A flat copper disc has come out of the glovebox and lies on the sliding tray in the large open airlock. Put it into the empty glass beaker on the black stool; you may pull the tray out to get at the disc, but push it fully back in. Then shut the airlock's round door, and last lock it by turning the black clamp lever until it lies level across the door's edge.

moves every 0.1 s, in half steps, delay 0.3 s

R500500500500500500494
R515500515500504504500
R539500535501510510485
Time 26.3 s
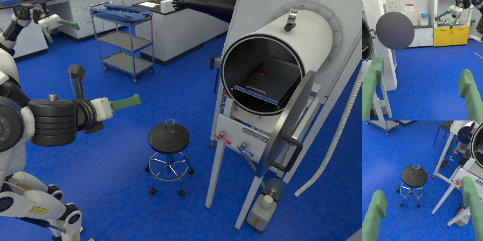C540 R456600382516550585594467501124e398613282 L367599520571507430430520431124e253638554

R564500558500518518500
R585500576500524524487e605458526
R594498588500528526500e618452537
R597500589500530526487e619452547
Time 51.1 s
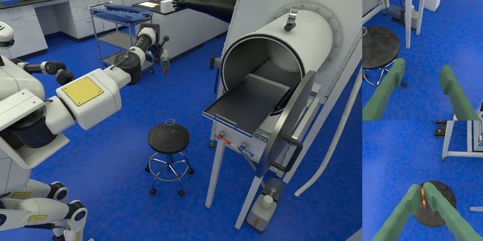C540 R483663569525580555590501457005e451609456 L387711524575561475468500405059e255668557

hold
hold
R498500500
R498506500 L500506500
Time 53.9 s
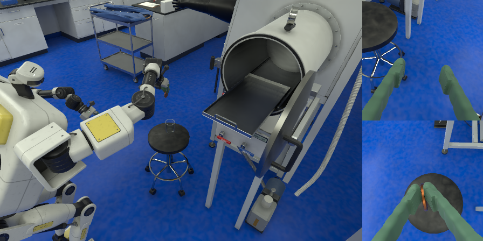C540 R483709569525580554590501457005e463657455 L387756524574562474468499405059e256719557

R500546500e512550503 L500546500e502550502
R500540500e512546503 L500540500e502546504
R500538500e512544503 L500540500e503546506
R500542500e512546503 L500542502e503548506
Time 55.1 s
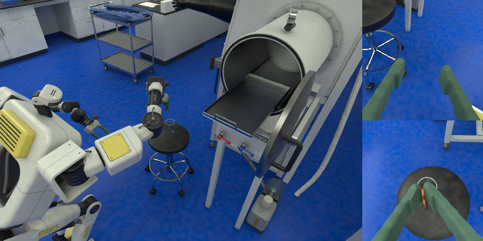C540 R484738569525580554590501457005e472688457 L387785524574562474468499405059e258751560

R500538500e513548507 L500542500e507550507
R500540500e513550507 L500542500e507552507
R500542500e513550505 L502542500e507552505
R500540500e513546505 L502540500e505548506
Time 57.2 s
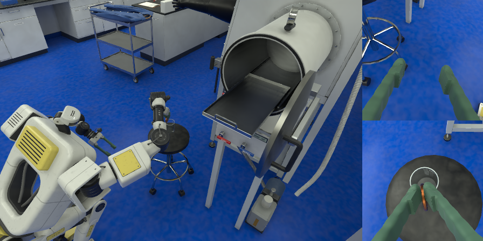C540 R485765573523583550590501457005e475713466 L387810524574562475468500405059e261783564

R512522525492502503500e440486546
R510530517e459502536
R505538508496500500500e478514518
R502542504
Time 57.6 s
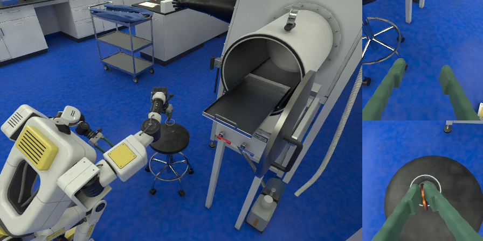C540 R489769581520588543590500457005e462708477 L387810524574562475468500405059e261783564

R500544502496500500500
R500542500
R500540500498500502500
R502544502496500502500
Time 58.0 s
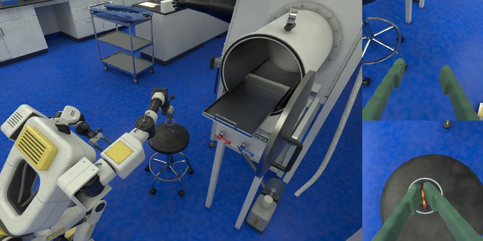C540 R490777582520589541590500457005e458711481 L387811524574562475468500405059e261783564

R500544502
R498538502498500500500
R502532500
R500526500
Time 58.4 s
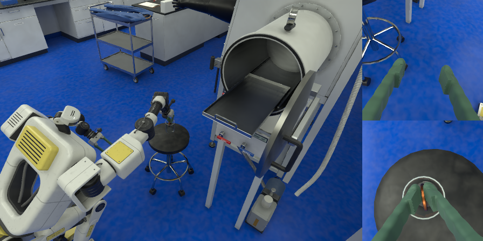C540 R489787582518591538590500457005e455716483 L387811524574562475468500405059e261783564

R500518500
R500512500
hold
hold
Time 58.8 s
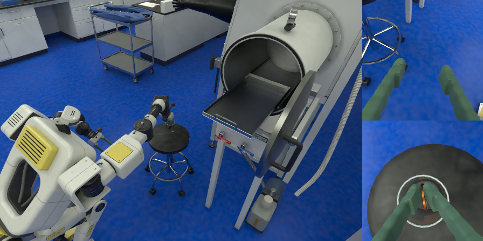C540 R490793582518591538590500457005e455719483 L387811524574562475468500405059e261783564

hold
R500498500498500500510
R500498500498500500505
hold
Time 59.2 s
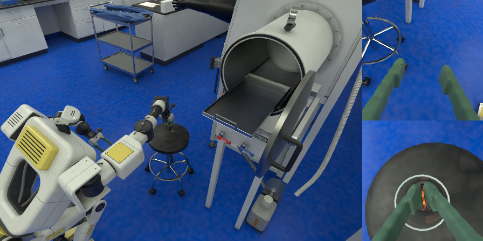C540 R490794582518591538590500457005e455720483 L387810524574562475468500405059e261783564

hold
R500496498
R498484496502500500500
R498468496504500500500
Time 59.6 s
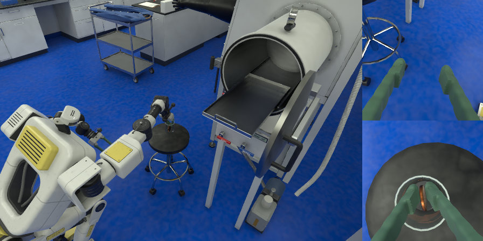C540 R490794582518591537590500457011e453719485 L387810524574562475468500405059e261783564

R499452492504500498500
R495446492504500498500
R495442492504500498500
R497448486506502497500
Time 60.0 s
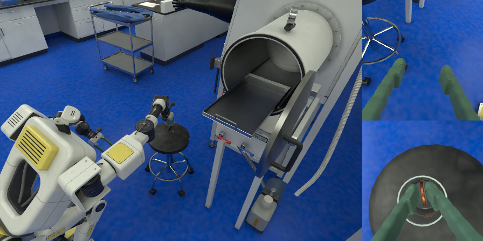C540 R489788581519590539590500457011e459717481 L387810524574562475468500405059e261783564

R500452476510502497500
R503460464512504495500e567504440
R502460460512504495500e559508442
R502462456513504493500e557508439
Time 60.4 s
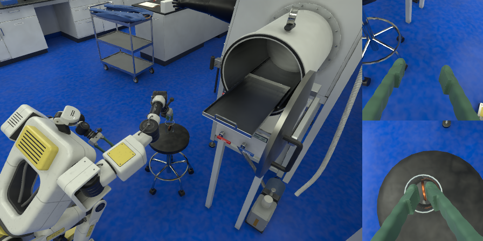C540 R489775577522587545590499456011e468712473 L387810524575562475468500405059e261783564

R503462447517506492500e558506430
R505464443519508492500e555504425
R505464445517506490500e544486430
R504468451513506493500e532472439
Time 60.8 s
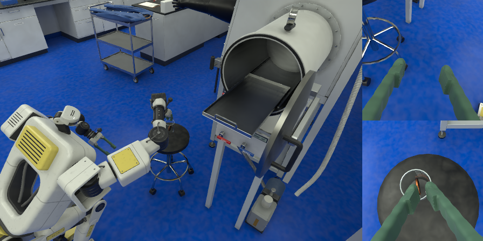C540 R489768568529581552588499452011e481714459 L387811524574562475468500405059e261783564

R501480470508504497500e517478464
Re505488487
hold
hold
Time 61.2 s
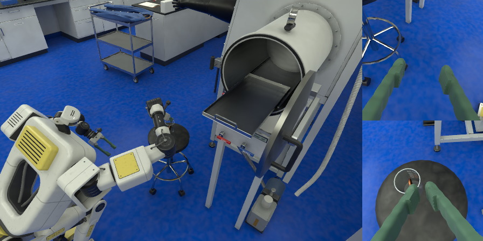C540 R490761559535573559586500448011e488711446 L387810524575562475468500405059e261783564

hold
R500496500 L500496500
R500490500e500500500 L500490500e497494494
R500482498e498496498 L500484500e497488492
R500476498500500498500e496488498 L500478500e497480492
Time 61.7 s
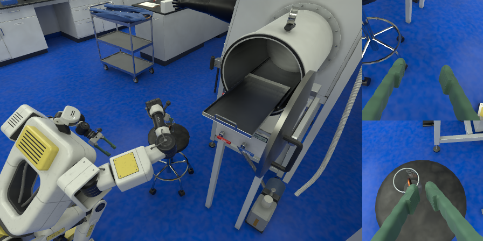C540 R490761558535573559586500448011e488710446 L387810524574562475468500405059e261783565

R500472500e494480499 L500472498500500500500e497474494
R498464500e492472497 L500464500e497466492
R498456500e491464495 L500458498e497460490
R500448500502500500500e489458495 L500450498e497454492
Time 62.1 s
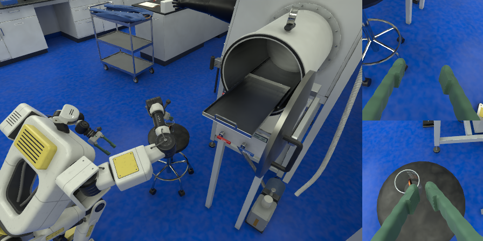C540 R490757558535573559586500449011e487707446 L387806524575562475468500405059e261779563

R500444500e489456495 L500446500e499450494
R500444500e487454495 L500444502e500448496
R500448500e488454497 L500448502502500500500e497450494
R498454500e487456495 L500454500e495454490
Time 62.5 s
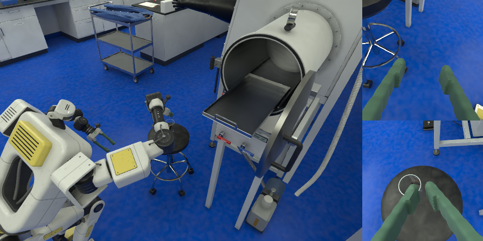C540 R490745558536572559586500449011e485698445 L387795524575562475468500405059e261769561

R500456498e487456495 L500456500e495454490
R500454500e489456495 L500454502e495452490
R500454500e487456495 L500456500e495452490
R500456500e487456495 L500456498e495452490
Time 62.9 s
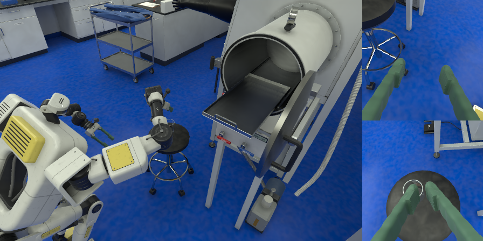C540 R490735558535572559586500449011e482689444 L387786524575562475468501405059e261759560

R500458500e489456495 L500458500e495454488
R500458500e489456495 L500458500e495454488
R500456500e489456495 L500456500e495452492
R500456500e489456495 L502456500e495452492
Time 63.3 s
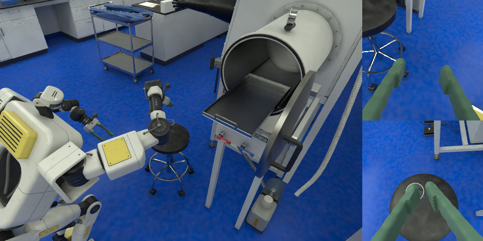C540 R490724558536572559586500449011e480679443 L387775524575562475468501405059e260748558

R500456500e489456495 L500456500e495452492
R502456500e490454497 L500454500e495452492
R500456500e490456497 L500458502e495454492
R500456500e490456497 L500456500e497454494
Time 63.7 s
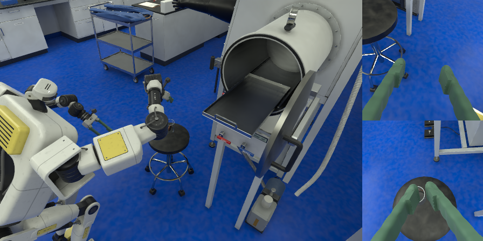C540 R490715558536572559586500449011e477669442 L387765524575562475468501405059e259738556

R500460500e490458497 L500458500e497456494
R500456500e490456497 L500456500e498454496
R500458500e492458499 L500458500e498456496
R500460502e492460499 L500460500e498458496
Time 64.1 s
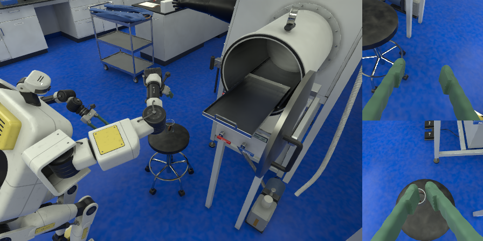C540 R490705558536572559586500449011e475660442 L387756524575562475468501405059e259728555

R500460500e492460499 L500460500e498458496
R502458500e492458499 L500458502e498458496
R500458500e492458499 L500458500e498458496
R498458500e492460499 L500458500e498456498
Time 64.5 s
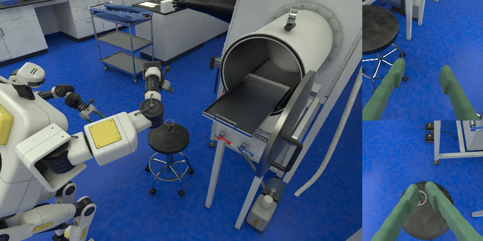C540 R490697558536572559586500449011e473651441 L387747524575562475468501405059e259718554

R500456500e492458499 L502456500e500456498
R500458500e492458499 L500456500e498456498
R500456500e492458501 L500454500e498456498
R500454500e492456501 L500454500e498454500
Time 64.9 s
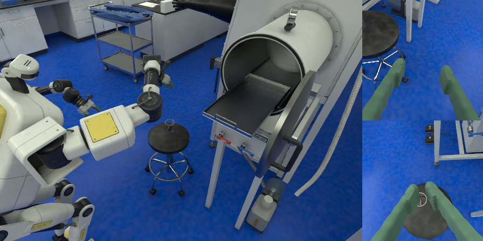C540 R490687558536572559586500449011e471642441 L387738524575562475468501405059e259709553

R500458500e492458499 L502458500e498456498
R500458500e492458499 L500458500e498456498
R502456502e492456501 L500456500e498456498
R500454500e492456501 L500454500e498454498
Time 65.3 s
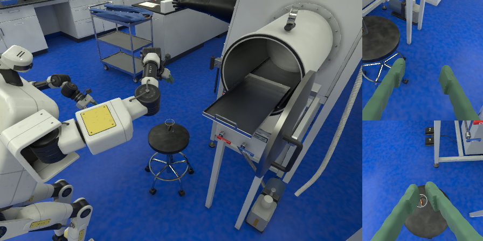C540 R490679558536572559586500449011e470633441 L387729524575562475468501405059e259699553

R500456500e492456499 L500456500e498454498
R500458500e492456499 L500458500e498454496
R500464500e492460499 L500464500e495456494
R500470500e492464499 L500468500e495458492
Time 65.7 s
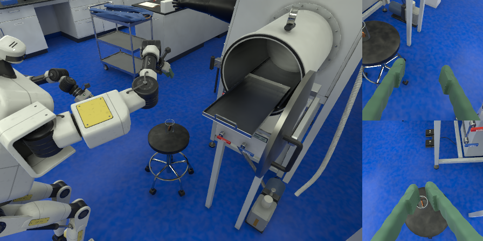C540 R490670558536572559586500449011e468623441 L387720524575562475468501405059e258689552

R500478500e494472499 L500478500498500500500e495468492
R500484500 L500484500e498480496
L498490498e498490500
R500498500498500500500
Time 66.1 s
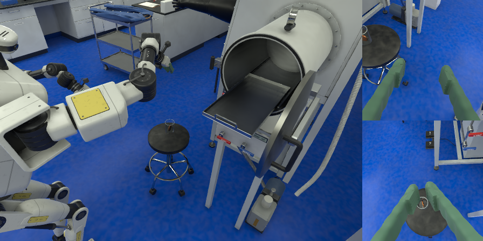C540 R490662559536572559586500449011e466616441 L387712525575562475468501405059e258681551

L500498500
R500496500500500500500
hold
hold
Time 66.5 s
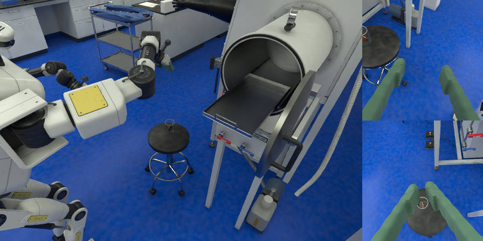C540 R490662558535573558586499449011e466615441 L387711524575562475468500405059e257680551

R507500469502502500497
R516502434502504500489
R525502399502506502500
R527502381502508502500 L502498498
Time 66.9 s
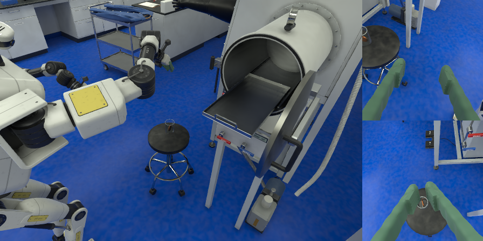C540 R490662558535573559586500449011e467615439 L387711524575561475468500405059e257680551

R528504373502508500500
R526502373502508500500e543498382
R526504371502510502500e535490378
R526502371504512502500e525480377
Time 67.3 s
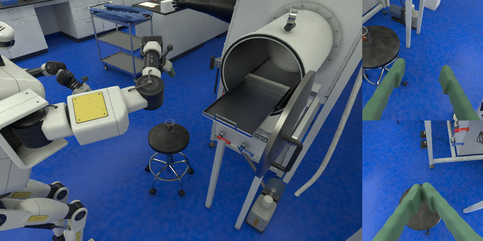C540 R495662536538571558583501444000e479619418 L387711524575561475468500405059e257680551

R526506369502512502500e517484378
R526502371502512500500
R526502371502512500500
R526502371502512500500
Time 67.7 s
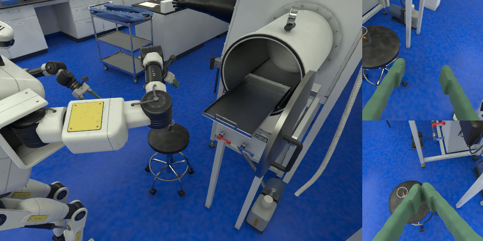C540 R501663506544569557578503437000e485616391 L387711524575561475468500405059e257680551

R528502371502514500500
R528500371502516500500
R532498372502516500500
R537498374500516498500
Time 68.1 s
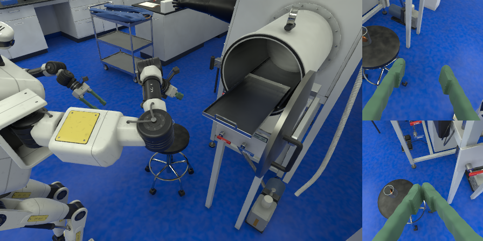C540 R507663478550567555572504430000e484619366 L387711524575561475468500405059e257680551

R545494377498518498500
R553492383498522498500
R566490391498522498500
R573488403498522496500
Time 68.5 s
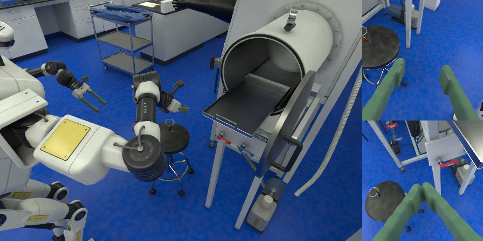C540 R514663454556566550564504423000e476620343 L387711524575561475468500405059e257680551

R579486416496522496500
R580486432496520498500
R577490463498514498500
R571494489500508498500
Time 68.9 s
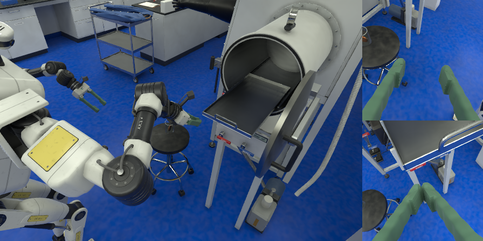C540 R528660432564566539551502414000e470621331 L387711524575561475468500405059e257680551

R563496512500504498500
R559498529
R561500551500500496500
R566500566502498496500e532496563
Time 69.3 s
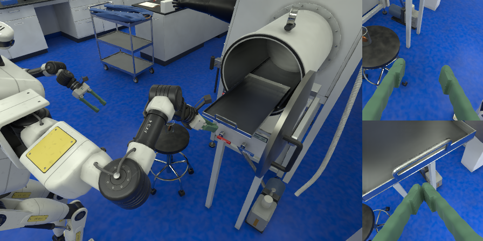C540 R545658426568566533543500410000e471621333 L387711524575561475468500405059e257680551

R570500580502496496500e533494571
R572500584503496494500e529496574
R568502586503496494500
R566500584503496494500
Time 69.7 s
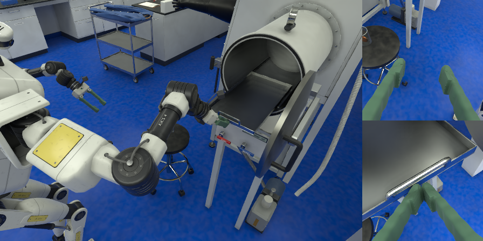C540 R557658436568565534544500410000e478620346 L387711524575561475468500405059e257680551

R566500586503496494500
R568500588503496494500
R568500588503496494500
R566500586
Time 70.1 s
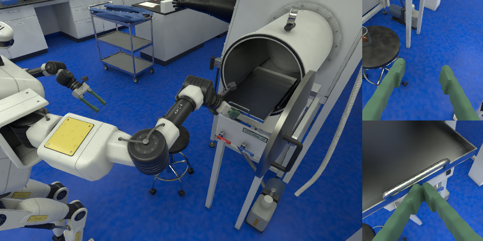C540 R574659456570561537547500412000e483621364 L387711524575561475468500405059e257679551

R562500579502496496500
R555498573501496494500
R546498560
R534498545
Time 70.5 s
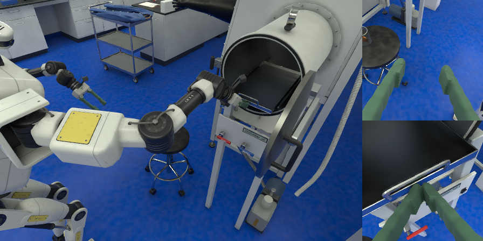C540 R586659472570560539549500413000e485620386 L387711524575562475468500405059e257679551

R523498532502500498500
R514500521
R509500513
hold
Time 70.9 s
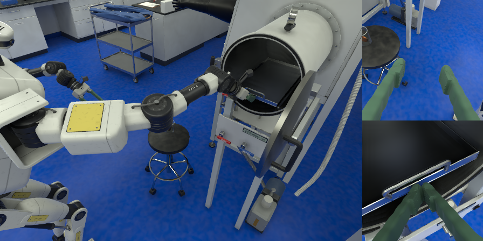C540 R595659483570558541551499414000e483619404 L387711524575562475468500405059e257679551

hold
R500500504
R489498491
R475496472
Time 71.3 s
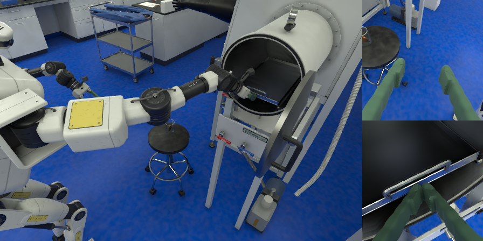C540 R596659484571557541551499414000e482618407 L387711524575561475468500405059e257679551

R465494445
R460488431e510502387
R458486419502498500500e503500381
R455480404502498500500e494502368
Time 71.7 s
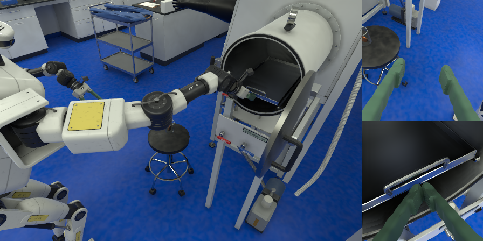C540 R592658479571557541550499414000e485620393 L387711524575561475468500405059e257679551

R453476386502498498500e483502361
R451472378502498498500
R450474376502496498500
R451472378
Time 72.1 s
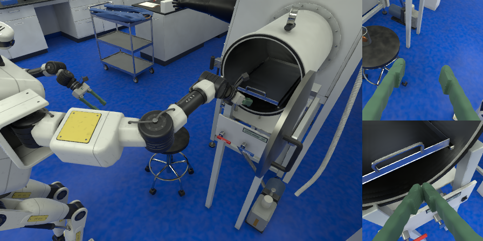C540 R584654463572555542551500414000e484620366 L387711524575561475468500405059e257680551

R451476378502498500500
R453474380502498498500
R453474378502498498500
R451472378502498498500
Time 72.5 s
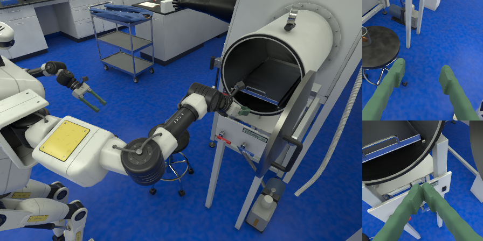C540 R572647434573553544552500415000e475621339 L387711524575561475468500405059e257680551

R451472378502496498500
R451474378502496498500e415512411
R451472378502498498500e414518422
R451472380502498498500e415518432
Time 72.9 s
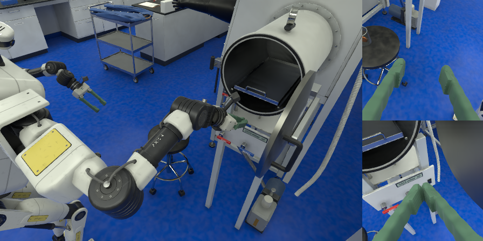C540 R562641408574550546553499415000e459621317 L387711524575561475468500405059e257680551

R455474380502498498500e414516440
R465476379502498498500e419514449
R477476380502496498500e432510462
R499476384502496498500e456506476
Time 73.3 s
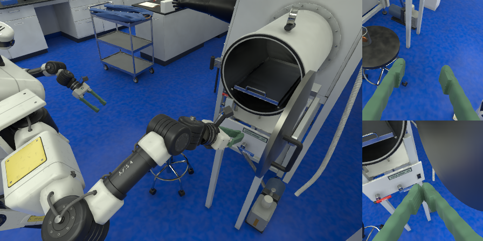C540 R552635382575547547554499416000e441625302 L387711524575561475468500405059e257680551

R524484389502494500500e483494492
R551490405502494500500e511482505
R567494421500496500500e536472519
R575492439498496500500e551468527
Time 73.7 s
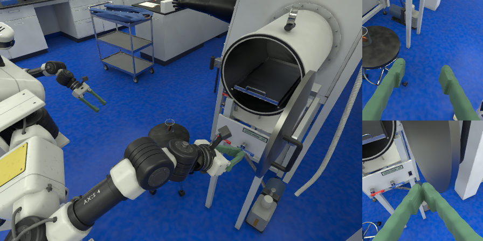C540 R551630358574545550557500418000e431626296 L387710524575561475468500405059e257679551

R576496453498496500500e566466540
R577498483
R578498515500500500500
R570500544
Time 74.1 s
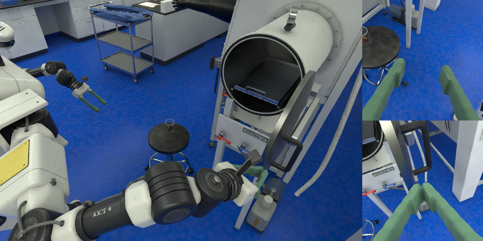C540 R564629344571545553560500420000e441619302 L387711524575561475468500405059e257680551

R556502561
R530500562
R503498554
R476496546
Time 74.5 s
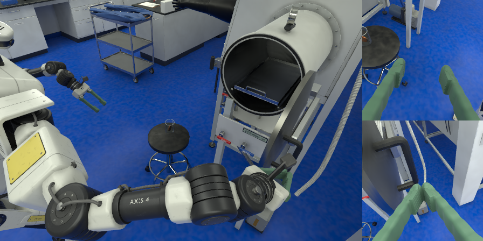C540 R579629349570545555561501421000e455616313 L387711524575561475468500405059e257680551

R456498546
R444500551500498500500e465514469
R437500560e467514473
R436500564498496500500e470510477
